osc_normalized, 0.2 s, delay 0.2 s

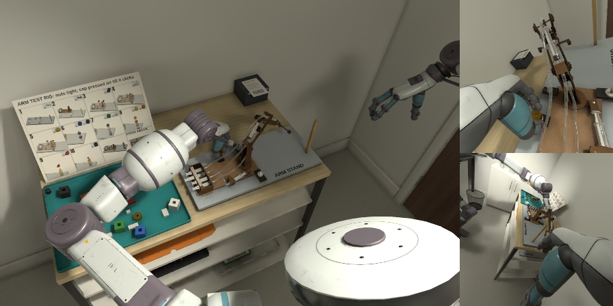R 804 -449 223, 0 1 -100, 9 100 1, 119, tips 21 -14 152, 30 130 154, 6 130 155. L 820 162 60, -1 0 -100, -91 41 1, 23, tips 23 -35 153, 33 -77 153, 9 -79 154. Base. Camera -36 240 1015, 66 -9 -75, -10 -99 4

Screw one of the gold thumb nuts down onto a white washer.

[0.000, 0.000, 0.000, 0.000, 0.000, 0.000, -1.00, 0.000, 0.000, 0.000, 0.000, 0.000, 0.000, 0.000, 0.000, 0.000, -0.002, -0.003, 0.002, 0.004, -0.003, -0.154, 0.98, 0.015, -0.138, -0.037, -0.006, 0.044, -0.016, -0.006, 0.045, -0.026, 0.000, 0.000, 0.000]
